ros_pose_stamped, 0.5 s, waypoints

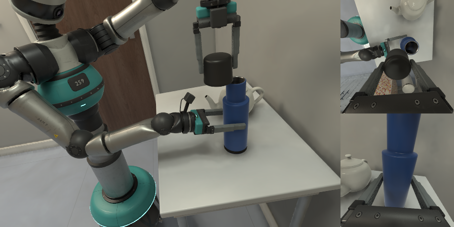R 527 240 122, 65 74 -17, 75 -66 -1, 73. L 504 182 317, 1 0 -100, 76 65 0, 72. Camera 752 -246 512, -61 58 -55, 75 64 -16
right_pose: {position: {x: 0.5270, y: 0.2401, z: 0.1222}, orientation: {x: -0.697, y: -0.315, z: -0.585, w: 0.268}}
right_gripper: {position: 0.0733}
left_pose: {position: {x: 0.5041, y: 0.1820, z: 0.3166}, orientation: {x: 0.421, y: 0.907, z: 0.000, w: 0.005}}
left_gripper: {position: 0.0720}

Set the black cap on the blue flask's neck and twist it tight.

right_pose: {position: {x: 0.5259, y: 0.2401, z: 0.1192}, orientation: {x: -0.698, y: -0.316, z: -0.584, w: 0.268}}
right_gripper: {position: 0.0634}
left_pose: {position: {x: 0.5274, y: 0.2374, z: 0.3098}, orientation: {x: 0.419, y: 0.908, z: 0.001, w: 0.001}}
left_gripper: {position: 0.0621}
